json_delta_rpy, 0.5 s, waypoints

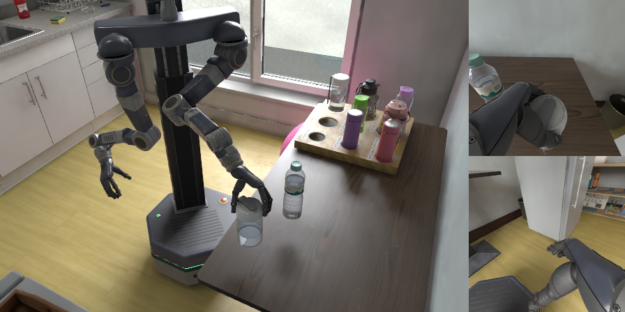R 62 -301 607, 27 54 -80, 89 -45 0, 96, tips 15 -12 123, 21 106 124, 4 106 125, -13 107 122, -28 104 102. L 648 94 881, 53 -26 -81, -44 -90 0, 80, tips 15 -1 125, 21 -95 126, 4 -97 126, -12 -95 122, -27 -93 108. Base. Camera 1432 -164 1692, -78 22 -59, 29 96 -3

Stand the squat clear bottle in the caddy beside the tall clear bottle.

{"right": {"position": {"x": 0.1, "y": -0.1, "z": 0.0}, "rotation": {"roll": 0.0, "pitch": 0.1, "yaw": 0.0}}, "left": {"position": {"x": 0.6, "y": 0.2, "z": -1.8}, "rotation": {"roll": 0.0, "pitch": 0.1, "yaw": -0.1}, "grip": 0.65, "thumb": {"thumb_x": 0.2, "thumb_y": -23.8, "thumb_z": -0.5}, "index": {"index_x": 0.0, "index_y": 7.1, "index_z": 1.7}, "middle": {"middle_x": -0.1, "middle_y": 6.5, "middle_z": -0.1}, "ring": {"ring_x": 0.0, "ring_y": 4.0, "ring_z": 0.0}, "little": {"little_x": 0.1, "little_y": -1.1, "little_z": -0.4}}}
